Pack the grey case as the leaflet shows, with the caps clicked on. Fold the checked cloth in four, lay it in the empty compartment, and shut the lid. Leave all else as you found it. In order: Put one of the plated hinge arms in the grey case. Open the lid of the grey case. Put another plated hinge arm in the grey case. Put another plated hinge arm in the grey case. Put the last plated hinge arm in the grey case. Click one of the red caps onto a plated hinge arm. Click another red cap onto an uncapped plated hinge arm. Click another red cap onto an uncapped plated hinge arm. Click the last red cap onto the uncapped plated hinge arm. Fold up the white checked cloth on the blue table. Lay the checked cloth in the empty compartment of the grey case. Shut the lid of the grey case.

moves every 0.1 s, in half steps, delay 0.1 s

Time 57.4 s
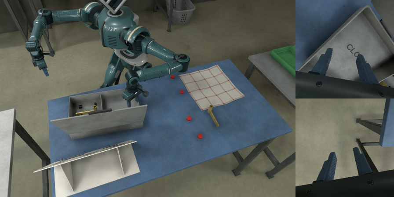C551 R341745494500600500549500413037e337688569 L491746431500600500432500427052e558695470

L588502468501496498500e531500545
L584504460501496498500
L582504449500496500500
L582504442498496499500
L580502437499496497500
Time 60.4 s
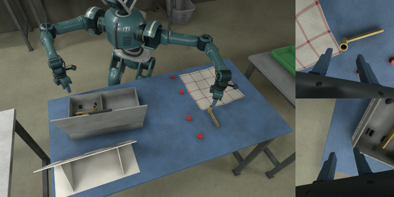C551 R383745457500600500577500436037e354688526 L607748438500600500472500404052e595695512

hold
hold
hold
L499510502500500500492
L501522503
L501538504500498500500
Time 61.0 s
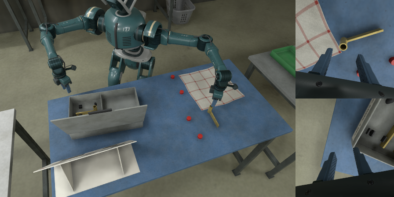C551 R383745457500600500577500436037e354688526 L607750438500600500472500404044e595695512

L500550506
L501548504500498500500
L500542500
L498538499
L500534500
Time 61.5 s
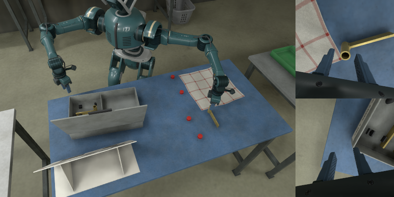C551 R383745457500600500577500436037e354688526 L607762439500600500473500404044e595695512

L502522501
hold
hold
L500498500500500500460
L500498500500500500460
